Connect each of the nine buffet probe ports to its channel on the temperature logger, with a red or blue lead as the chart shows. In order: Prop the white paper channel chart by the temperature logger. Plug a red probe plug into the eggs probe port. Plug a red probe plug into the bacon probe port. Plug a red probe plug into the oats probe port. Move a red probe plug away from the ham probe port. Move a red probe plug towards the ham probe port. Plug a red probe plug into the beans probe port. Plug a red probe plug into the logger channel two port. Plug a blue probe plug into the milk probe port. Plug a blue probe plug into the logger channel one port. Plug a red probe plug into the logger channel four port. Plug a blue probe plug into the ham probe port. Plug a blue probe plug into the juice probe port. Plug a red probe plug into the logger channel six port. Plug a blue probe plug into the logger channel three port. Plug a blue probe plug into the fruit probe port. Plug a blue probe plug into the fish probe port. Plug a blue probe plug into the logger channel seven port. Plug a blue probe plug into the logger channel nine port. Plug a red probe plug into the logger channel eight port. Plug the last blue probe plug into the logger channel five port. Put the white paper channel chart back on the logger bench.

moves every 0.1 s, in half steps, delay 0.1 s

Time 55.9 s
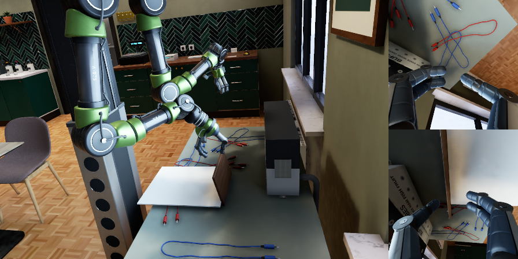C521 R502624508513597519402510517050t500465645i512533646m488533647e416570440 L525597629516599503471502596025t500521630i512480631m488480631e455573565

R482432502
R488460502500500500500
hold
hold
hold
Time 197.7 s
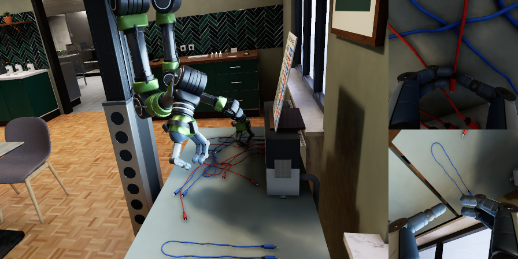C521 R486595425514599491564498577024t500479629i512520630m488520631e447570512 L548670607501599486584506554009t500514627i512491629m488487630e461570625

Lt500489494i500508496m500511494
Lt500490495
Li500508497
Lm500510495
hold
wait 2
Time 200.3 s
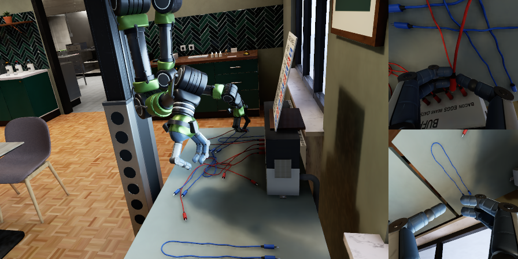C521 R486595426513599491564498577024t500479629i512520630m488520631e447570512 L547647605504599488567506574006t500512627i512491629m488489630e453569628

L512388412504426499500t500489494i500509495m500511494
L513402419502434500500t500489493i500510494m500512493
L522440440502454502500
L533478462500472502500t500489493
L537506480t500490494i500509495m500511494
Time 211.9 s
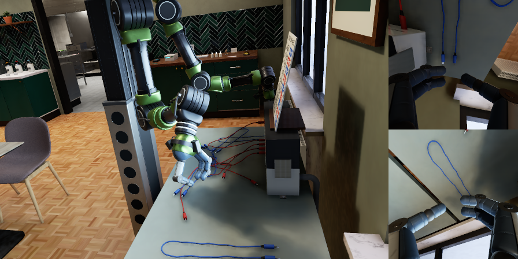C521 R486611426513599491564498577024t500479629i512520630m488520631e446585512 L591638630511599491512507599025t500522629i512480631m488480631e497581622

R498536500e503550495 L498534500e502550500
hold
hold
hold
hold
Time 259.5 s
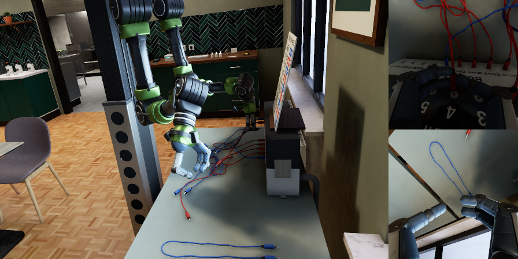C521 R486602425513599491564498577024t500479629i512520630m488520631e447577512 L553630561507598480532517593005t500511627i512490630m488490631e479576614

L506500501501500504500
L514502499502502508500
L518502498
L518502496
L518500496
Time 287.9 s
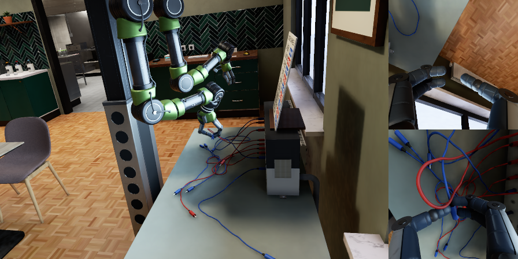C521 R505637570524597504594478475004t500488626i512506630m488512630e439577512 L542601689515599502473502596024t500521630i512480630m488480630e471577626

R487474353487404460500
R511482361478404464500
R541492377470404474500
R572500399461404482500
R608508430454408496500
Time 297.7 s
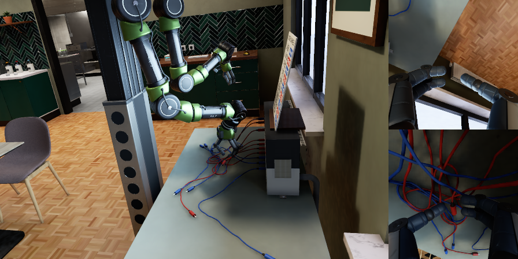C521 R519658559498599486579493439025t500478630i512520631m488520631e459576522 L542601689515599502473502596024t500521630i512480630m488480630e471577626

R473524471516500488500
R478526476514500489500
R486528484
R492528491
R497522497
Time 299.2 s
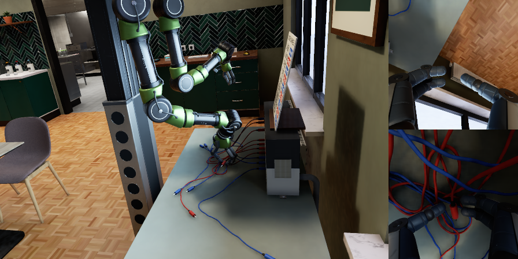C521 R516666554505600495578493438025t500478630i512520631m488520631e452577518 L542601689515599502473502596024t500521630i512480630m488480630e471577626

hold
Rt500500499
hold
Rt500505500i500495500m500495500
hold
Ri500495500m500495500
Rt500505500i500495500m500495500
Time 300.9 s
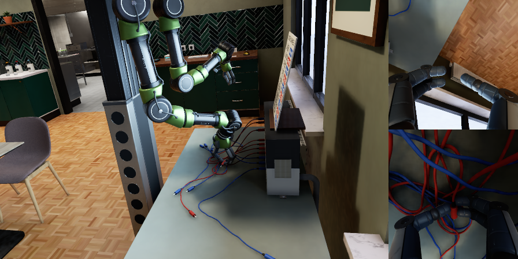C521 R516666554505600495578493438005t500489628i512509630m488512630e451577518 L542601689515599502473502596024t500521630i512480630m488480630e471577626

hold
R498494498 L498494498
R498482498e500482500 L498480498e500482500
R498464498e500464500 L498462498e500464500
R498448498e500450500 L498446498e500450500
R498442498e500446500 L498442498e500446500
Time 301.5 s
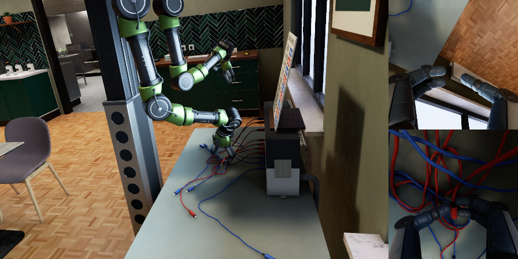C521 R516662554505600495578493438005t500489628i512509630m488512630e451575518 L542598689515599502473502596024t500521630i512480630m488480630e471575626

R498446498e502444500 L498446498e500446500
R498460498e502456502 L498460498e500458500
hold
hold
hold
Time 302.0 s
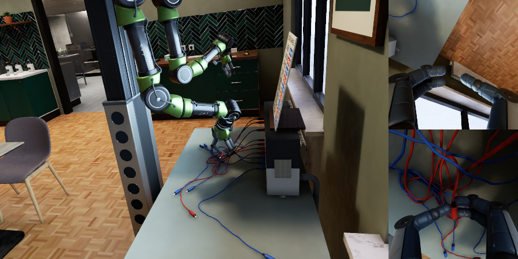C521 R515654554505600495578493438005t500489628i512509630m488512630e451565518 L542590689515599502473502596024t500521630i512480630m488480630e471565626

hold
hold
R486486483500490500500
R472474467500478500500
R461462451500468500500
R453456443500462500500
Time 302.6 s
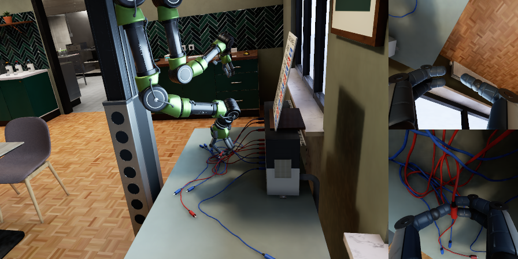C521 R513652551505600495582493444005t500489628i512509630m488512630e449565517 L542589689515599502473502596024t500521630i512480630m488480630e471565626

R453456443500464500500
R459458450500464498500
R466464464502462491500
R471466478503456483500
R472462485500440473500
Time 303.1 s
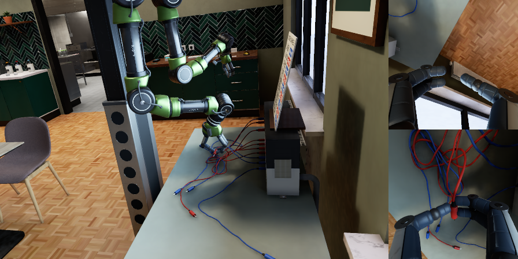C521 R506643541509600498594491467005t500489628i512509630m488512630e438565514 L542589689515599502473502596024t500521630i512480630m488480630e471565626

R475458489499424465500
R485454489492412465500
R497456488485406466500
R520460488478402472500
R539462490471402478500
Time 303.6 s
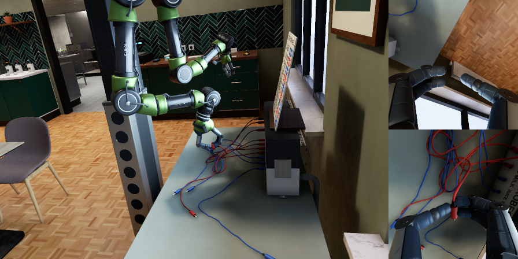C521 R503635539530595505593470521005t500489628i512509630m488512630e425563508 L542589689516599502473502596024t500521630i512480630m488480630e471565626

R564466492466402487500
R583468495464402493500
R606472498462402504500
R622474498462404512500
R633476502465410520500
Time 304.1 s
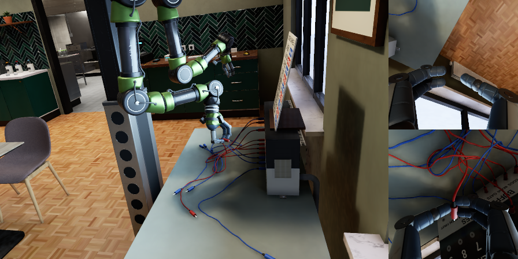C521 R522629538531595505550479584005t500489628i512509630m488512630e436565511 L542589689516599502473502596024t500521630i512480630m488480630e471565626

R631480503470420523500
R612492498479442519500
R587506496486464513500
R561516491
R545520490
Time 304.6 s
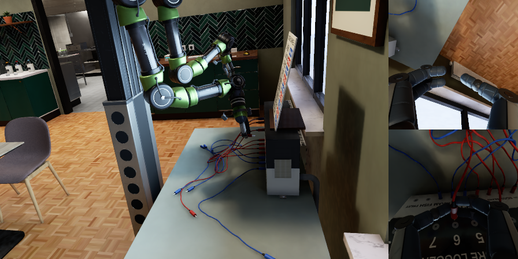C521 R542628538518598501516496599005t500489628i512509630m488512630e454565520 L542590689515599502473502596024t500521630i512480630m488480630e471565626

R529516492
R517510494500498500500
R509506496
hold
hold
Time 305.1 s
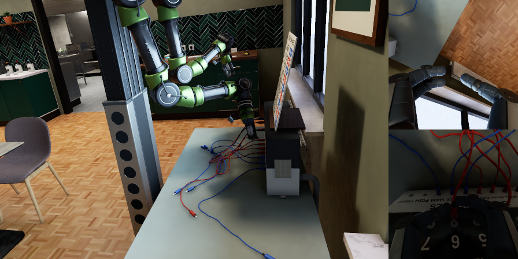C521 R548631537517598501514497599005t500489628i512509630m488512630e461564522 L542589689515599502473502596024t500521630i512480630m488480630e471565626

hold
hold
R502502498501502494500
R505504497500504490500
R509506496499504488500
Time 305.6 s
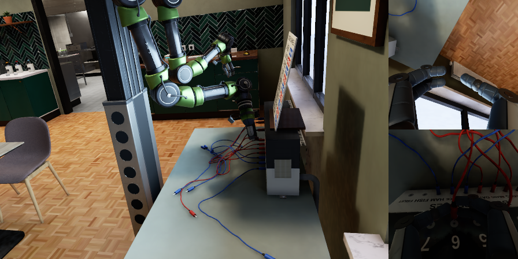C521 R548631537520598501514497599005t500489628i512509630m488512630e460564522 L542589689515599502473502596024t500521630i512480630m488480630e471565626

R511506496497504488500
R513504495
R515502495499502494500
R517498494
R517498494
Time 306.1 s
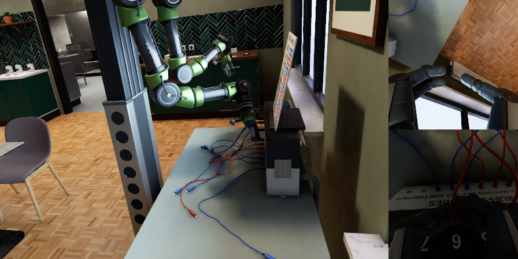C521 R551632536525597499516497599005t500489628i512509630m488512630e461564522 L542589689515599502473502596024t500521630i512480630m488480630e471565626

hold
hold
hold
hold
R516498497t500515490i500489493m500487493
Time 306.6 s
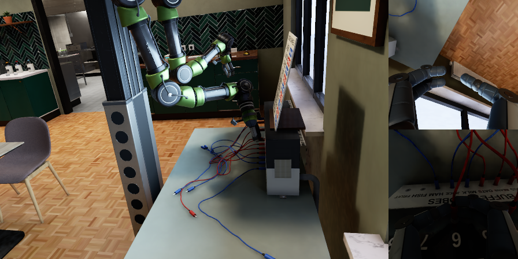C521 R552632536525597499516497599005t500489628i512509630m488512630e462563523 L542589689516599502473502596024t500521630i512480630m488480630e471565626

R523496495t500516488i500488492m500486492
R529496494i500487492m500485492
R532494495
R532492495
R528494496
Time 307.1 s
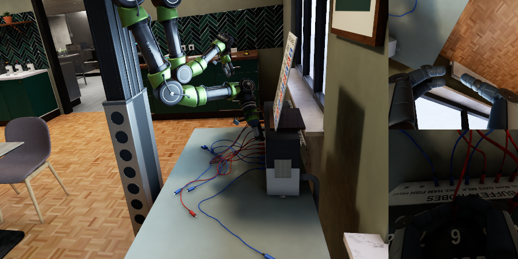C521 R555632535525597499516497599004t500490627i512510630m488512630e465563523 L541589689516599502473502596024t500521630i512480630m488480630e471565626

hold
R526496497
hold
R524498497
R516500499
R508500498
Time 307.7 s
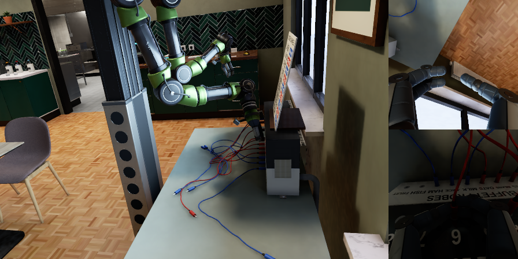C521 R555632535525597499516497599004t500490627i512509630m488512630e465562523 L541589689516599502473502596024t500521630i512480630m488480630e471565626

R500502498
R494504499
R492504500
hold
hold
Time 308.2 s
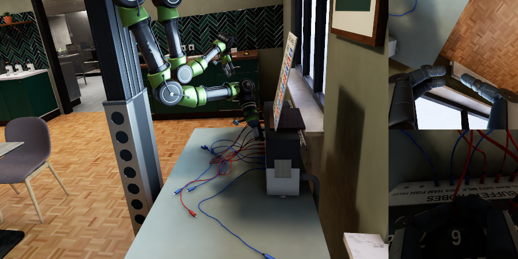C521 R555632536526597499516497599004t500490627i512509630m488512630e463563523 L542589689515599502473502596024t500521630i512480630m488480630e471565626

hold
R498500498t500515490i500488493
R500500500t500510493i500493495m500491495
Rt500498499i500503499m500500499
Rt500490502i500510501m500507501
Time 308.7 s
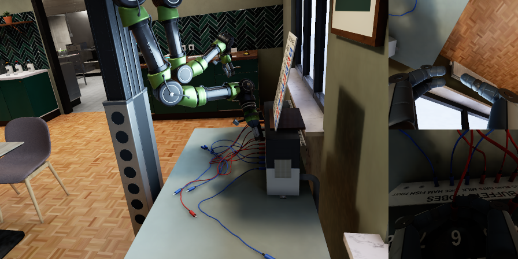C521 R555632536526597499516497599004t500489627i512510630m488512630e464563523 L542589689515599502473502596024t500521630i512480630m488480630e471565626

Rt500489503i500511501m500508501
R498498498t500491503m500508501
Rt500497501i500503500m500504501
Rm500501500
hold
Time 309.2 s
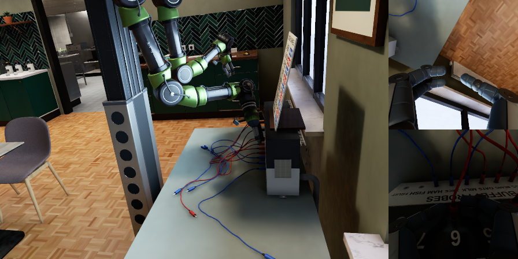C521 R555632536525597499516497599025t500478630i512520631m488521631e464563523 L542589689515599502473502596024t500521630i512480630m488480630e471565626

hold
R488478501
R476456503500498500500
R455446512500494500500
R437450522500484500500
R425470543500460502500
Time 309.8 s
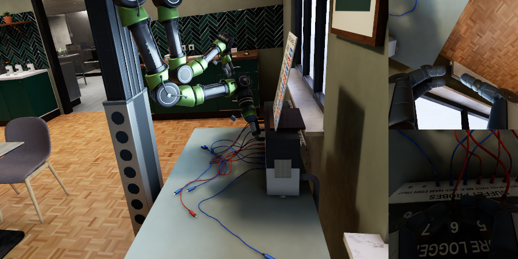C521 R551626537525597499514497599025t500478630i512520631m488521631e460564522 L542589689515599502473502596024t500521630i512480630m488480630e471565626

R421488560501434504500
R418506577501414506500
R418516583501404506500
R419524589499400506500
R417530591499398506500
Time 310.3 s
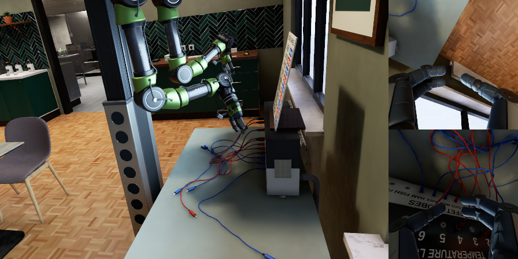C521 R533626553518598512459496591025t500478630i512520631m488521631e444565515 L542589689515599502473502596024t500521630i512480630m488480630e471565626

R418534595499398506500
R419538597499398506500
R419544599499398504500
R417550602497398505500
R418554604497398505500
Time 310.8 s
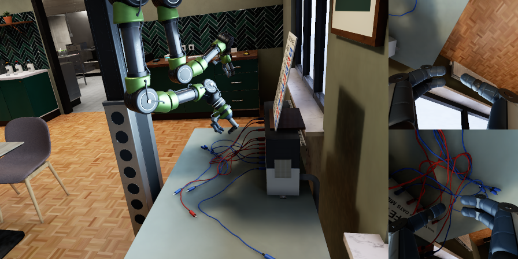C521 R519633570504598517413495549025t500478630i512520631m488521631e439565511 L542589689515599502473502596024t500521630i512480630m488480630e471565626

R418560605497398503500
R421564607497398503500
R421568609497398503500
R424570604496404501500
R433568596498414500500
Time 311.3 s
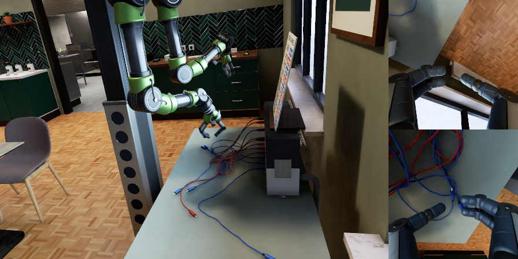C521 R503645592491599511402493480025t500478630i512520631m488521631e442565513 L542589689515599502473502596024t500521630i512480630m488480630e471565626

R452564570500438500500
R472556541500464502500
R485540517 L498498498
R493524506
R496514501502498500500
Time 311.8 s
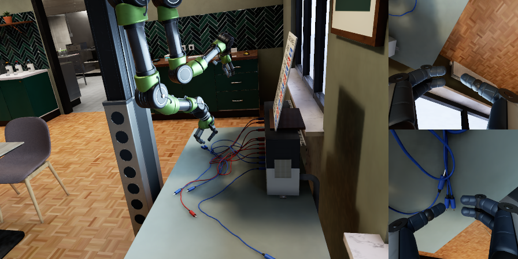C521 R495657603488599506414492449025t500478630i512520631m488521631e448565521 L542589689515599502473502596024t500521630i512480630m488480630e471565626

hold
hold
hold
hold
R484510510500498500500t500504500i500497500m500496500
R470522521t500504498i500497499m500497499
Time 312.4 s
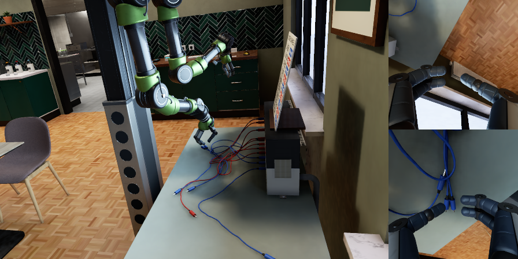C521 R495658603488599507415493448023t500479630i512520631m488520631e448565522 L542589689515599502473502596024t500521630i512480630m488480630e471565626

R464530524t500503500i500497500m500497500
R470534521500498500500t500505498i500497499m500497499
R480534512t500500501i500500501m500500501
R489530506500498500500i500500501m500500501
R491524498500496500500t500498501
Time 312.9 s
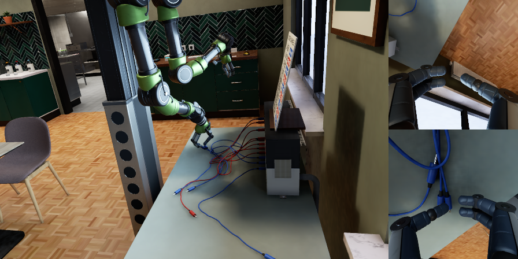C521 R490664607488599506415493447016t500483629i512517630m488517630e449564526 L542589689515599502473502596024t500521630i512480630m488480630e471565626

R492518493500494500500
R490512492500492500500
R490510490500490500500
R489510488500488500500
R489506488500486500500t500498501
